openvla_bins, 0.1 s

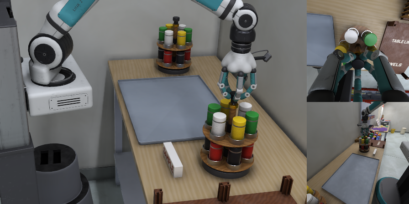R 259 -24 1374, -3 89 46, -59 35 -72, 26, tips 0 -22 145, 21 -7 145, 13 17 145, -13 17 145, -20 -7 145. Base. Camera 873, 3 -89 -46

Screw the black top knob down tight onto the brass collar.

128 128 128 127 164 146 19 128 128 128 128 128 128 128 128 128 128 128 128 128 128 128 128 128 128
